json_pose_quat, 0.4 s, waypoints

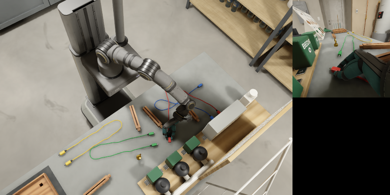R 564 18 13, 63 -44 -64, -57 -82 0, 4, tips 13 25 105, 13 48 106, 5 36 62. Base. Camera 766 -372 1350, -32 30 -90, 63 78 4
{"arm": {"position": [0.564, 0.018, 0.013], "rotation": [0.128, 0.864, -0.273, 0.403], "gripper": 0.004, "thumb": [0.013, 0.025, 0.105], "index": [0.013, 0.048, 0.106], "middle": [0.005, 0.036, 0.062]}, "base": [0.000, 0.000, 0.000]}

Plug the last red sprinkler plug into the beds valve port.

{"arm": {"position": [0.568, 0.014, 0.041], "rotation": [0.119, 0.870, -0.254, 0.406], "gripper": 0.000, "thumb": [0.014, 0.040, 0.100], "index": [0.015, 0.035, 0.100], "middle": [0.005, 0.037, 0.057]}}
